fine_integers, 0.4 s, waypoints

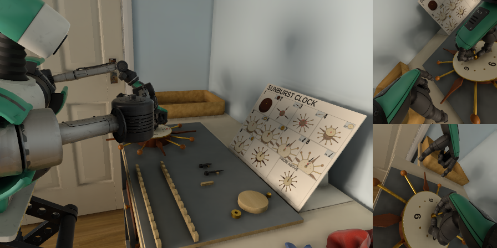R 470 328 53, 8 0 -100, 50 86 4, 3, tips 17 34 107, 18 58 108, 6 44 68, -10 41 60, -21 40 54. L 463 492 96, -1 1 -100, -97 26 1, 62, tips 15 6 124, 15 -99 125, 6 -43 74, -10 -40 66, -22 -39 60. Base. Camera 276 -666 457, 30 89 -34, 95 -31 3
46990,32811,5266,8017,29555,366,263,1742,3359,10664,1821,5831,10825,620,4414,6794,-1027,4095,6009,-2124,3998,5432,46342,49234,9596,19119,-24906,-124,6196,1483,590,12413,1514,-9864,12487,647,-4348,7434,-1009,-4012,6577,-2173,-3883,5956,0,0,0

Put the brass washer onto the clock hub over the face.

46995,32814,5242,8019,29553,361,508,1740,3135,10667,1824,6071,10825,617,4424,6819,-1004,4114,5972,-2074,3997,5426,46345,49232,9601,19120,-24907,-119,6206,1543,524,12431,1518,-9881,12483,567,-4359,7463,-1014,-4004,6579,-2147,-3880,5951,4,-16,-1
